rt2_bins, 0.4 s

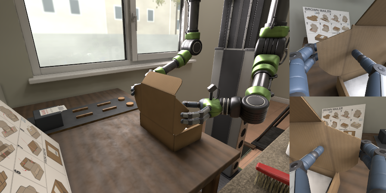R 537 -116 173, 94 34 -9, 34 -94 1, 62, tips 0 -40 146, 12 39 146, -12 39 146. L 547 154 173, 91 -40 -9, -40 -92 -1, 61, tips 0 40 146, 12 -39 147, -12 -39 147. Base. Camera 926 488 410, -54 -77 -34, -82 57 -2

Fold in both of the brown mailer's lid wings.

0 120 131 129 129 126 73 131 128 128 128 128 128 128 128 128 128 120 125 128 125 127 182 130 128 128 128 128 128 128 128 128 128 128 128 128
